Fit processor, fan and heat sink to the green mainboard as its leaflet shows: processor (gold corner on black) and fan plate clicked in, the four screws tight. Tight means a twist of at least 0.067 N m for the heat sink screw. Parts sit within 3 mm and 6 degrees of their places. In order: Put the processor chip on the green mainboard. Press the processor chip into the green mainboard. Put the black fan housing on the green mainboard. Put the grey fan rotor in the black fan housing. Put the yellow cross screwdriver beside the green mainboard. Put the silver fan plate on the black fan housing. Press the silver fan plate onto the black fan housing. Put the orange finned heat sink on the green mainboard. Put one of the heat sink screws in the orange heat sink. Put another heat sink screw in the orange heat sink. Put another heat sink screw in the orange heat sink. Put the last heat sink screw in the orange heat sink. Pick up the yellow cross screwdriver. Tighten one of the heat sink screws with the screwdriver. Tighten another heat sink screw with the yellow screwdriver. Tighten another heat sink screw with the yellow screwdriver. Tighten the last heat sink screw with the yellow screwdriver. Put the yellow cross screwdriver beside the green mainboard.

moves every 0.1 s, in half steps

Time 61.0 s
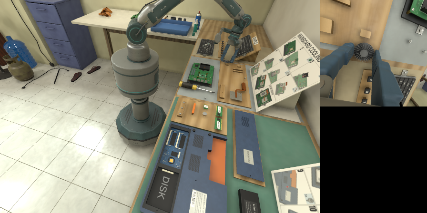C546 R616638498479597487407484534050e547528503

hold
R497490498500500500495
R497480498
R498472499
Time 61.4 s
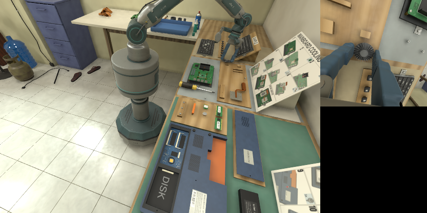C546 R616635498479597487407484534050e546528503

R497472501
R497480501
hold
hold
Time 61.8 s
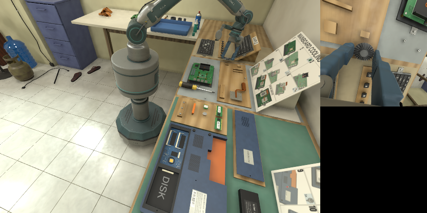C546 R616633498479597487407484534050e545526503

hold
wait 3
R485476491501500498500
R469458481504500498500
R443458463508500495500
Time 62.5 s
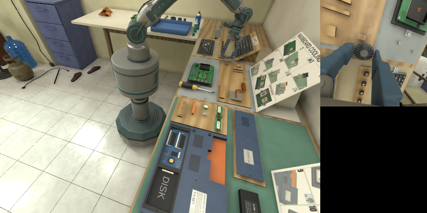C546 R612628496480597489407485534050e542522502

R424478452511500497500
R410492443511500497500
R410496443511500497500
R409498445511500497500
